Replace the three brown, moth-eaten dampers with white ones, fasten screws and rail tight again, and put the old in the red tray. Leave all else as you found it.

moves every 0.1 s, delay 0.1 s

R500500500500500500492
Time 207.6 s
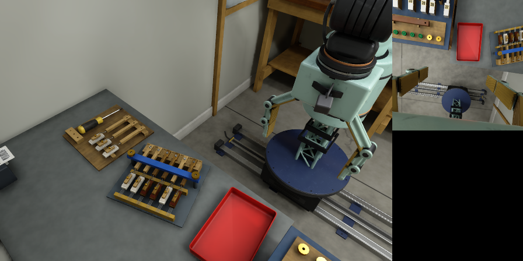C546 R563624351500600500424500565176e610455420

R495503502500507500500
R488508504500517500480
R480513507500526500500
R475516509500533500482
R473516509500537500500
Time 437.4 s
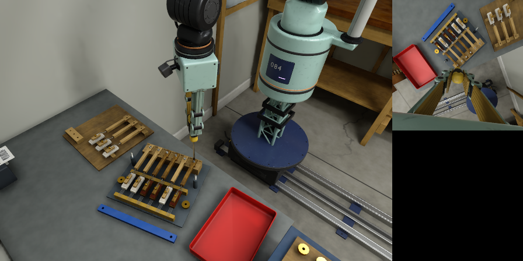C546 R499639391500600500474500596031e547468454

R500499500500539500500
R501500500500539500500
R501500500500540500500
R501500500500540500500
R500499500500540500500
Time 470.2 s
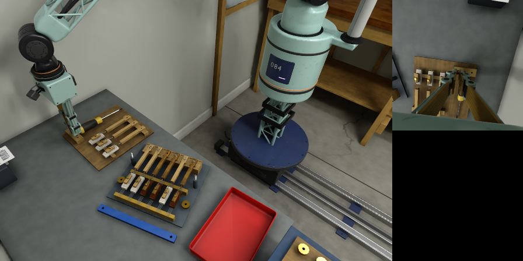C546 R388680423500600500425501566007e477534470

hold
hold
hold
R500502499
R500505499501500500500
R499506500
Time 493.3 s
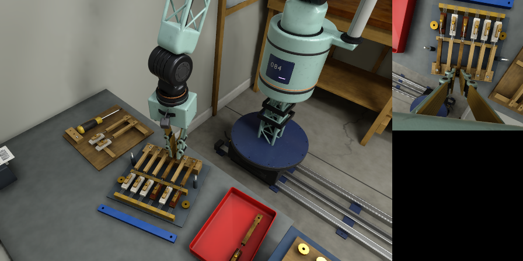C546 R483679398500600500407500537008e524494443

hold
hold
hold
R500499500
R500497500
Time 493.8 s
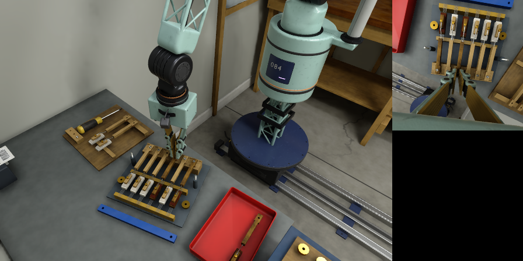C546 R483679398500600500407500537007e524494443

hold
hold
hold
hold
R500493499
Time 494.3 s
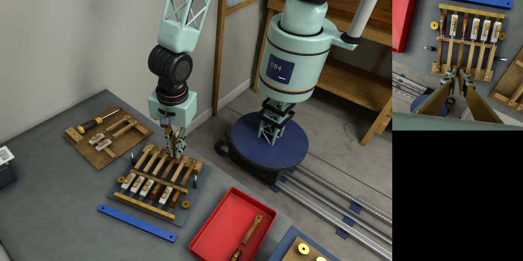C546 R483679398500600500407500537007e525493443

R499486500
R495482502
R490483505
R484490507
R480499508
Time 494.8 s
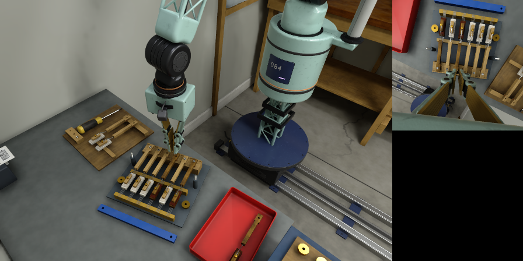C546 R481672399500600500407500537007e526489446

R486509506
R495510503
R500506500
hold
hold
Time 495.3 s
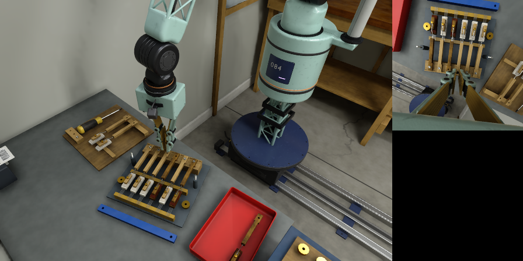C546 R475674401500600500407500537007e522491448

hold
hold
R500503500
R500505500500500499500
R500505499
R500504500
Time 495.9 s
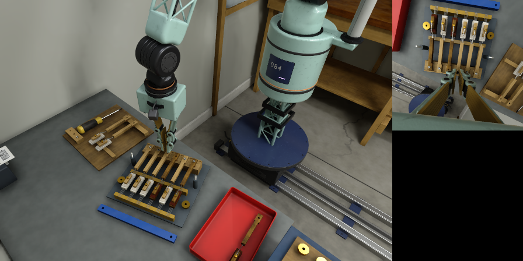C546 R475675401500600500407500537007e521492447

R500502500
hold
hold
hold
R500503500
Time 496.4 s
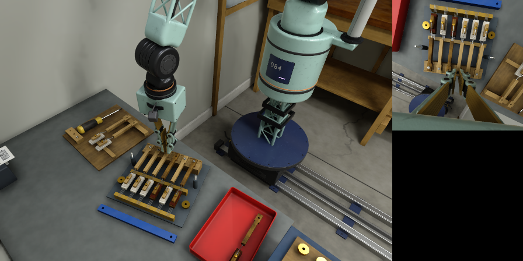C546 R475676401501600500407501537007e521493447

R500507500
R500508499
R500507499
R500504500
hold
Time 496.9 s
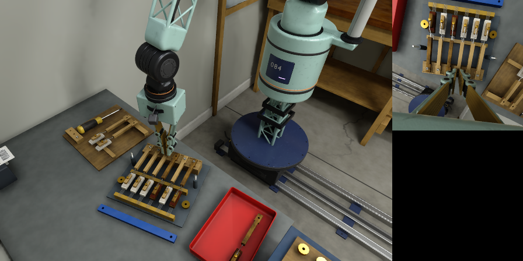C546 R475679401501600500407501537007e520495446

hold
R500501500500500500512
hold
hold
hold
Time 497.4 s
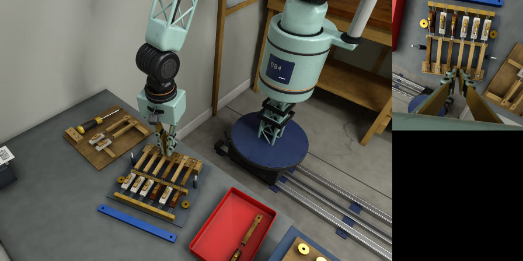C546 R475679401500600500407500537011e520495446

hold
hold
hold
hold
hold
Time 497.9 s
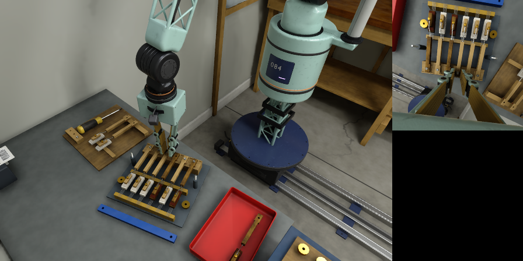C546 R475680401501600500407500537020e520495446

hold
R500492500
R500484498
R500480490
R500484479500500500503
R501491465
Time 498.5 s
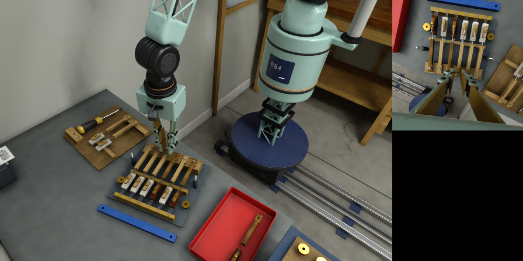C546 R475675400500600500407500537020e522492447

R500499456501500500504
R500507460
R500511472
R500512487
R500512496
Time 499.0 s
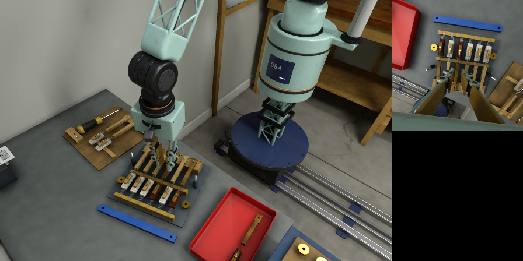C546 R476674380501600502407500537024e525500437

R500508500
hold
hold
hold
R500504501499501500500
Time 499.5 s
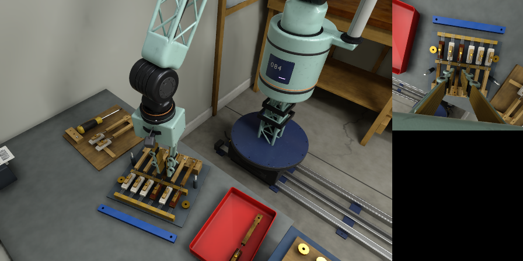C546 R476677379500600501407500537024e524502436

R500508501
R500510500
R500508500
R499504500
hold
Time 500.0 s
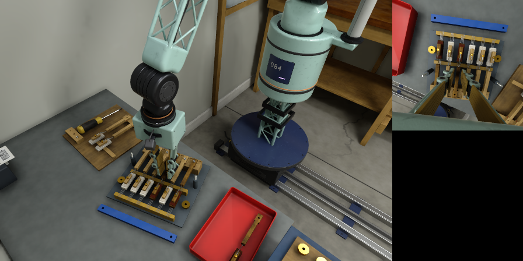C546 R476681379500600500407500538024e523504435

R500501500
hold
hold
hold
R500500500500500500476
hold
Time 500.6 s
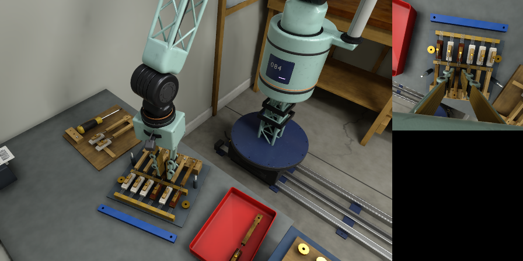C546 R476681379500600500407500538024e523504435

hold
hold
hold
hold
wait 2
R500491500
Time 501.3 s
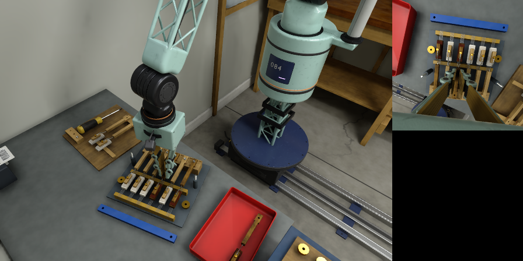C546 R476681379500600500407500538010e523504435

R501481499
R503470497500501500500
R508468493500503500500
R522475482501504500500
R536486470501504500500
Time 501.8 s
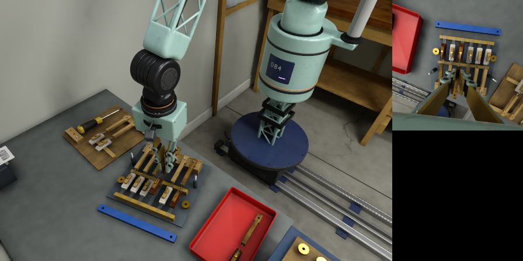C546 R477670378500600499408500540010e527496438

R544496463501504500500
R545499462500504499500
R545500462499504499500
R546501462499504499500
R546500462499504499500
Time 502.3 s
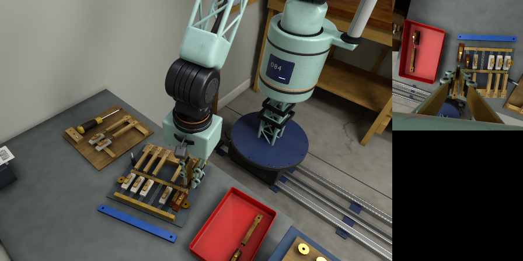C546 R500666359499600501412499547010e543495427

R545501462499504499500
R544503463498504499500
R542506464498504499500
R531518474499504499500
R518531485499504499500
